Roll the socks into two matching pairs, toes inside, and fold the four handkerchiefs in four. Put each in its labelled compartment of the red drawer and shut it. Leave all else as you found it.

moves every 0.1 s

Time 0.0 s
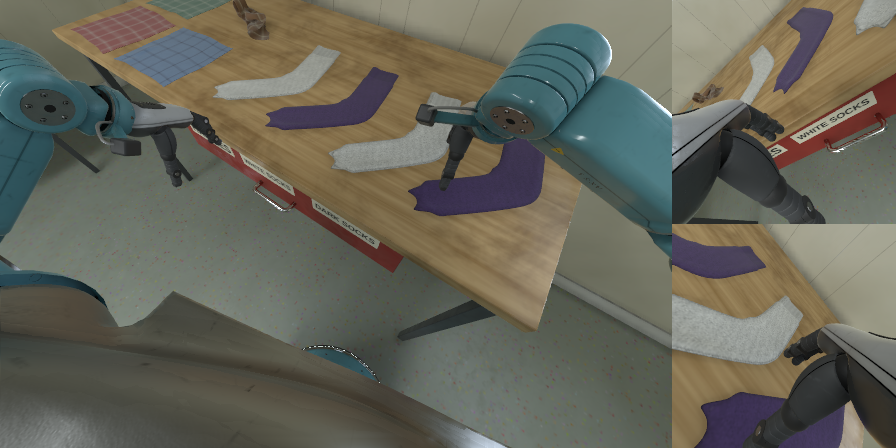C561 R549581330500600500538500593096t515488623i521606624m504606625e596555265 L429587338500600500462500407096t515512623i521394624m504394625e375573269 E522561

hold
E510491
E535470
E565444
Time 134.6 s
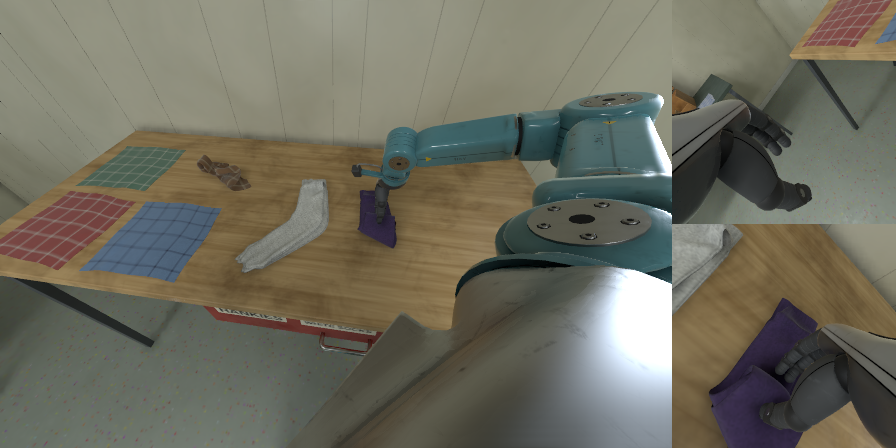C548 R528620369494595468517532593039t515520624i521574625m504574625e589542331 L353591242500600500588500453050t515486624i521421625m504421625e386540158 E455548

R501498501511500498500t501497500i500503500m500503500
R500495500510500498500m500502500
R500488499509500498500t500495500i500505500m500505500
R500481499508501498500t500497500i500502500m500502500
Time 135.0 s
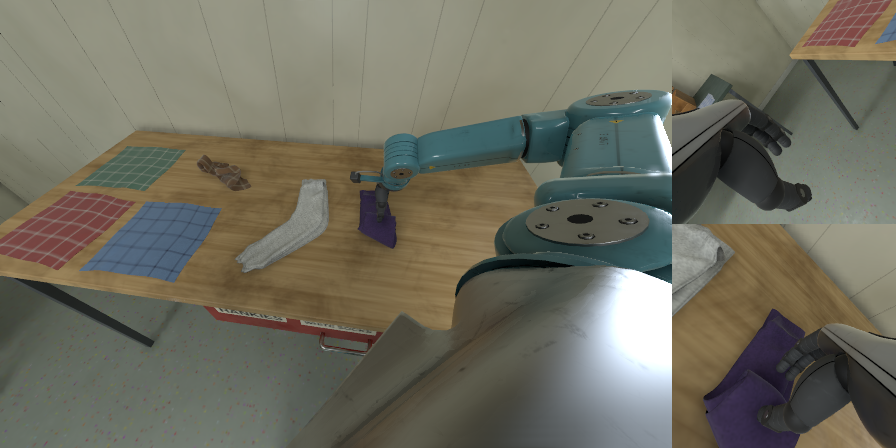C548 R528617369497598482518518597047t515516624i521578625m504578625e590541330 L353591242500600500588500453050t515486624i521421625m504421625e386540158 E455548

R500477499508500499500t500494500i500505500m500505500
R500479499507500499500i500504500
R500488499
R500496500
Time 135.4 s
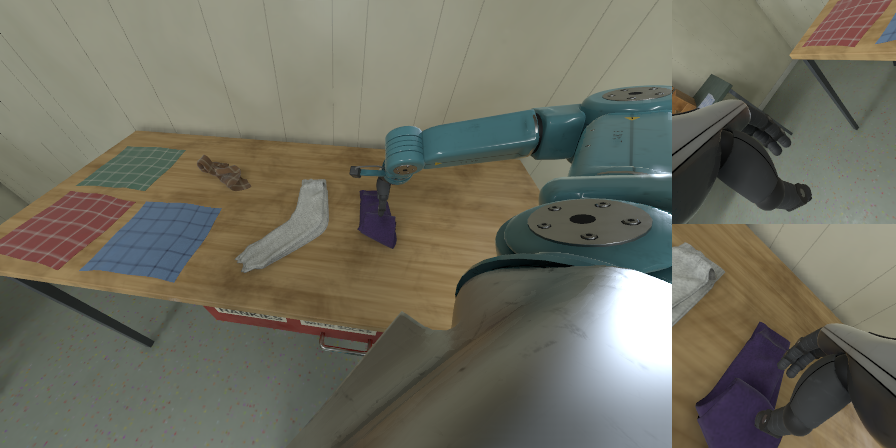C548 R528610369498600490519510598056t515511624i521582625m504582625e592539329 L353591242500600500588500453050t515486624i521421625m504421625e386540158 E455548

hold
hold
R498500491502501499500t500498500i500502500m500503500
R497501483504501499500m500502500
R496502478506502499500t500495500i500505500m500505500
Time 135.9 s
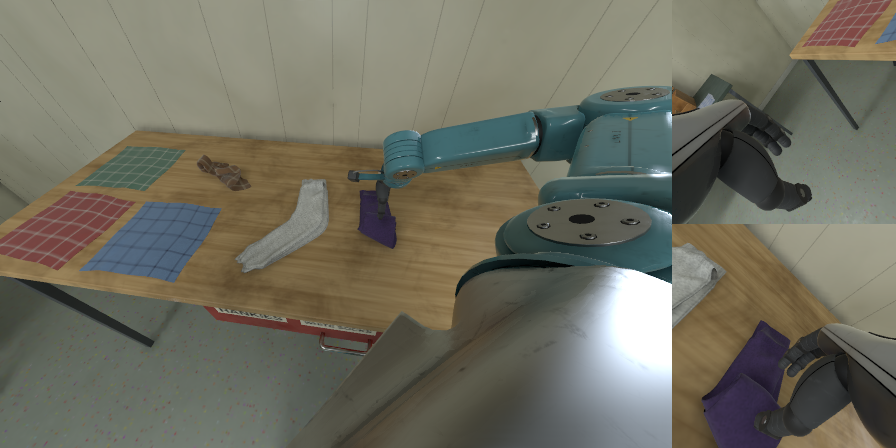C548 R527610366499600493520507598059t515510624i521584625m504584625e592539329 L353591242500600500588500453050t515486624i521421625m504421625e386540158 E455548

R497503478506502499500t500498500i500502500m500502500
R497504481506502498500t500494500i500506500m500506500
R497505485507503498500t500498500i500502500m500502500
R498506490508502498500t500495500i500505500m500505500
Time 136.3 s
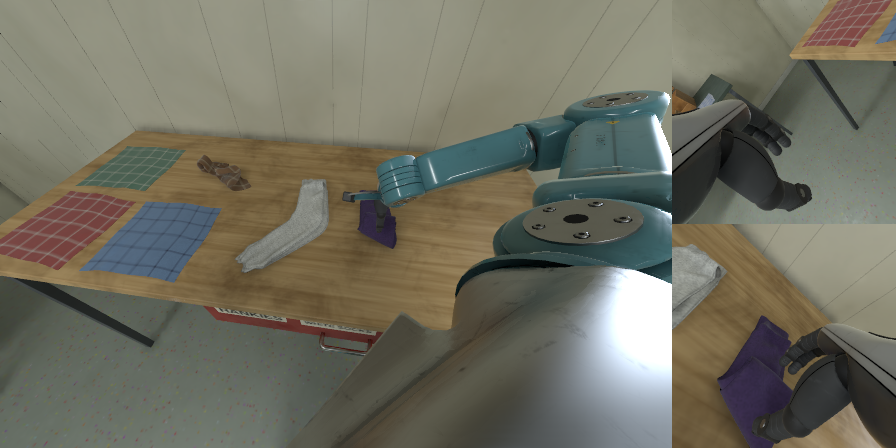C548 R526611358501600503523497597069t515505624i521589625m504589625e590542331 L353591242500600500588500453050t515486624i521421625m504421625e386540158 E455548

R499508495508501498500t500498500i500502500m500502500
R499510498508500498500t500496500i500503500m500503500
R499511498508500498500m500502500
R498512497507500499500i500502500m500502500e488507508
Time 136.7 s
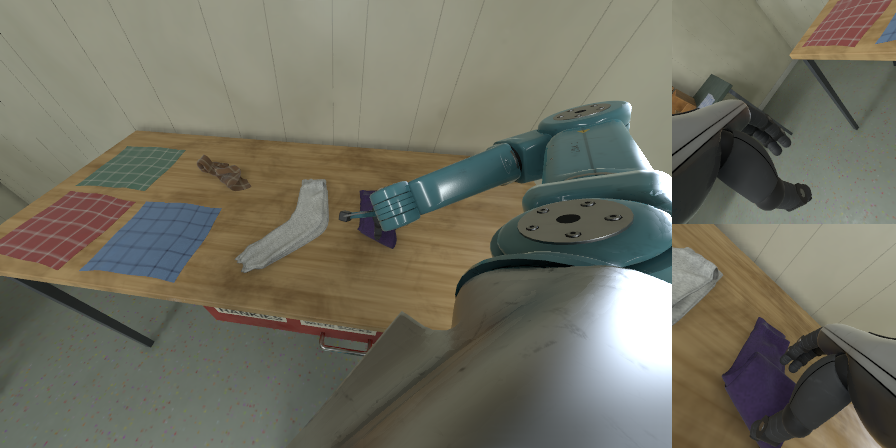C548 R526615357504599515524484596075t515502624i521592625m504592625e586547333 L353591242500600500588500453050t515486624i521421625m504421625e386540158 E455548

R499510497506500499500e485500510
R500507501505500498500i499500500m500499500e486496510
R502508501501500499500i500499500m500499500e492497505
R502509501497500500500t500501500i500499500m500499500
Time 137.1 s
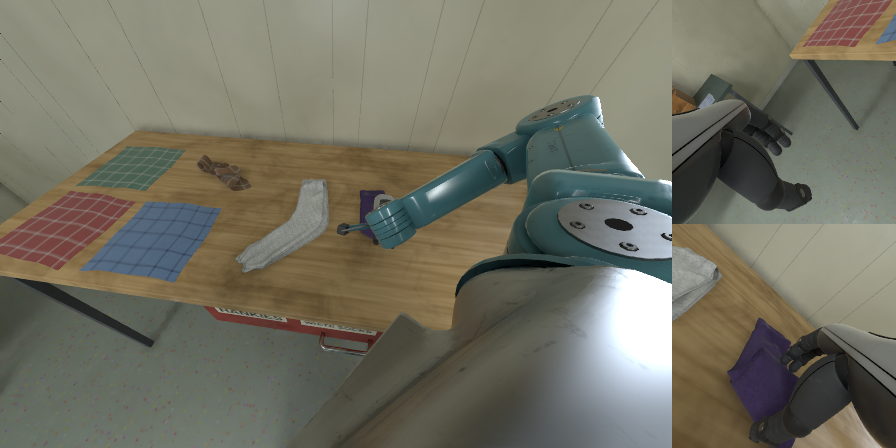C548 R526619357505597522524478595076t515501624i521592625m504592625e581546336 L353591242500600500588500453050t515486624i521421625m504421625e386540158 E455548

R501508501495500501500t500507501i500496501m500498500
R500507502494500502500t500503500i500498500
R500507502494500502500t500507500i500496500m500497500
R501505501495500501500t500498500i500502500m500499500
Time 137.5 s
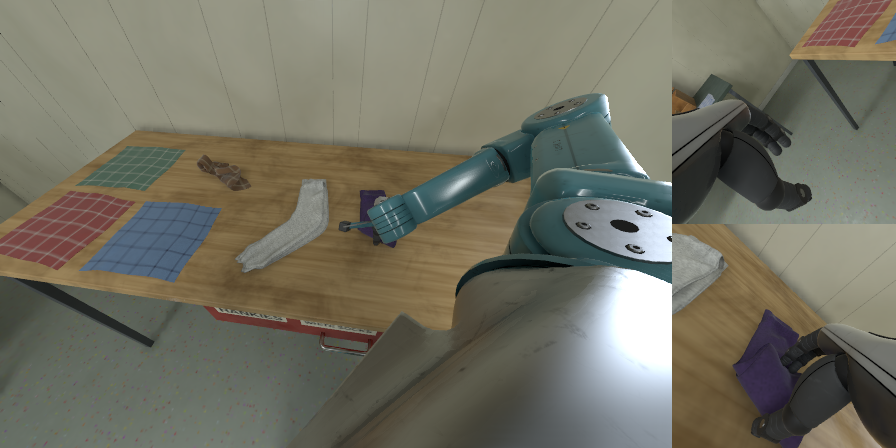C548 R526622357503599514524486596069t515506625i521589626m504590625e583545335 L353591242500600500588500453050t515486624i521421625m504421625e386540158 E455548

Rt500498500i500501500
R500501500
hold
Ri500499500
R500500500
Rt500501500m500499500
Rt500503500i500499500
R500501500499500500500t501511500i500494500m500496500
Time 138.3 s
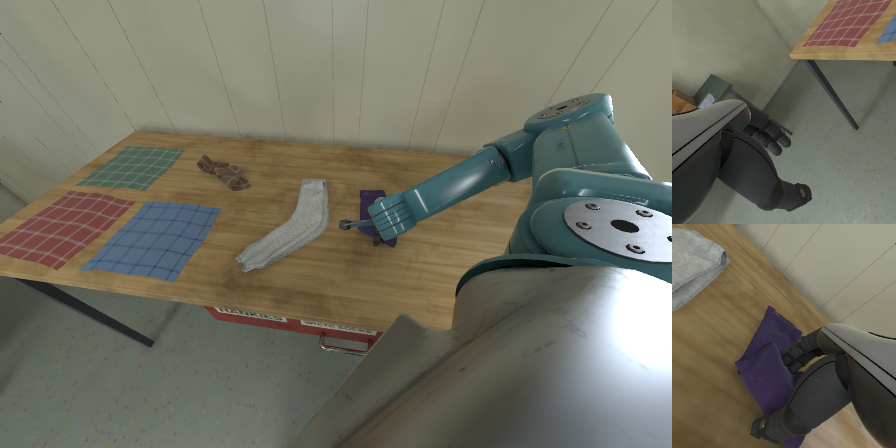C548 R526623357503599512524488596070t515505625i521590626m504589625e583545335 L353591242500600500588500453050t515486624i521421625m504421625e386540158 E455548

Rt500502500i500497500m500497500
R500501500499500500500t500508500i500495500m500496500
Rt500498500i500499500m500498500
R500501499499500501500t500504500i500497500m500498500
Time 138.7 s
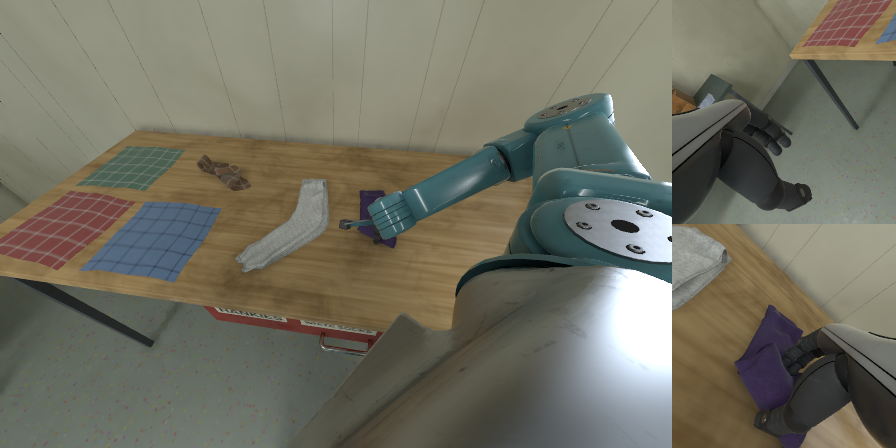C548 R526623357503599510524489596058t515512625i521585626m504586625e583545335 L353591242500600500588500453050t515486624i521421625m504421625e386540158 E455548

R500501499498500501500t501516498i500489499m500494499
Rt502528495i500482498m500490499
R500500500499500500500t503534491i499477496m500486498
R500500499499500500500t501521494m500487498
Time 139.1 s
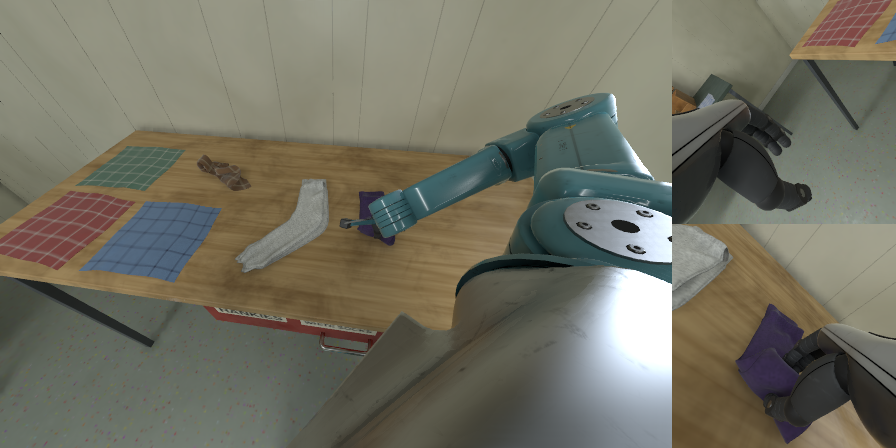C548 R526623357502600508524491597022t517535621i521569624m504576624e584545335 L353591242500600500588500453050t515486624i521421625m504421625e386540158 E455548

R500500499499500500500t500506498i500492498m500491499
R499501499499500500500t500500501i500495499m500495500
R499501499499500500500t500496502i500497500m500498501
R500500499499500501500t499488504i500505502m500501502
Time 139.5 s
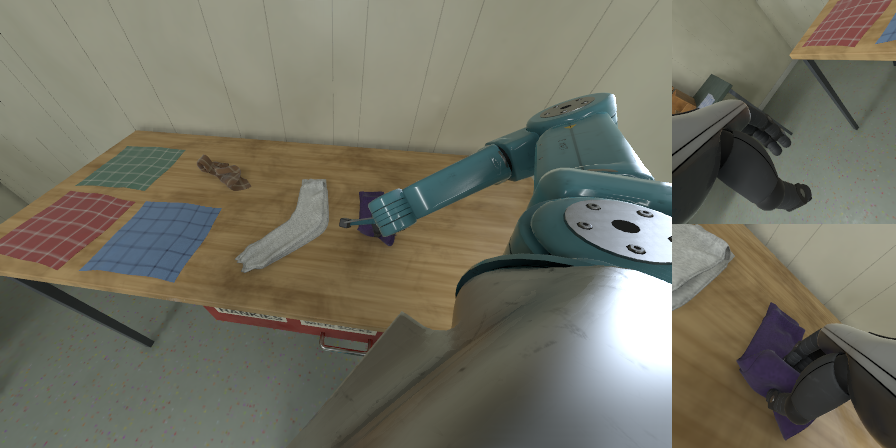C548 R526623356502600507524493597018t516535622i521567624m504569624e584545335 L353591242500600500588500453050t515486624i521421625m504421625e386540158 E455548

R500500499499500501500t499495502i501503501m500501501
R500500499499500500500t500504500i500498500m500499500
R499500499t501514496i500491498m500495498
R500500499499500500500t501518494i500488497m500494498
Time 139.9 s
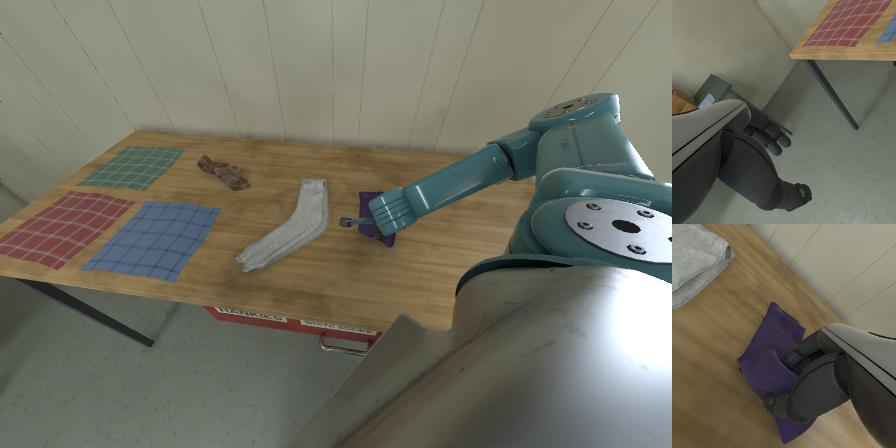C548 R526623356502600506524494597019t516533623i521567625m504569625e584545335 L353591242500600500588500453050t515486624i521421625m504421625e386540158 E455548

R500500499t501513496i500491498
Rt500508498i500494499
Rt500506499i500495499m500497500
Rt500504499i500496499
Rt500502500i500497500m500498500
Rt500501500i500498500
hold
R500500501i500497499
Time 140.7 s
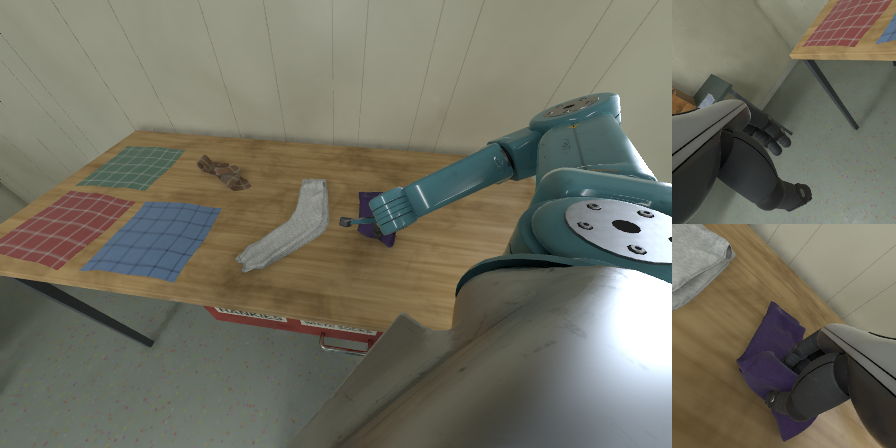C548 R526623356501600505524495597017t516535623i521566625m504567625e584545334 L353591242500600500588500453050t515486624i521421625m504421625e386540158 E455548

R500500502501500500500t500504499i499496499m500497500
R500499502t501511497i499492498m500495499
R500499501501500500500t502518493i499488496m500493498
R500500501501500500500t501517494
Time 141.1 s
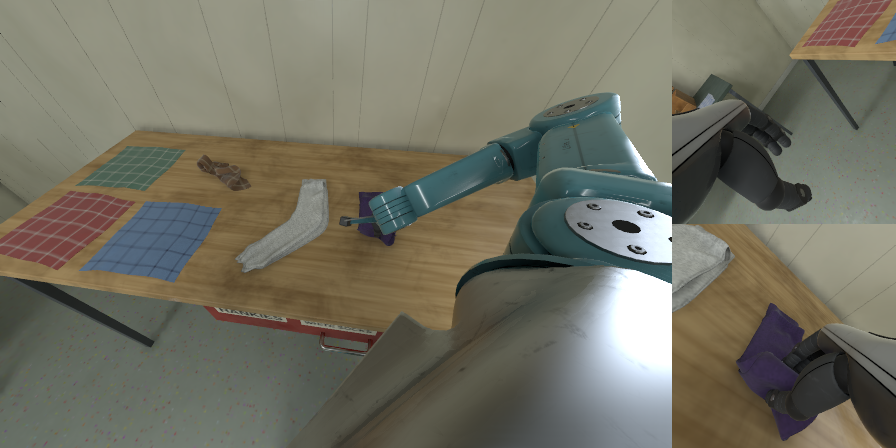C548 R525623356501600506524494597013t516537623i521564625m504565625e584545334 L353591242500600500588500453050t515486624i521421625m504421625e386540158 E455548

Rt501514495i500490497
Rt501512496i500491498
R500500500t501511496m501495498
Ri500492498
R500499500498500500500t501509497i500493498m500496499
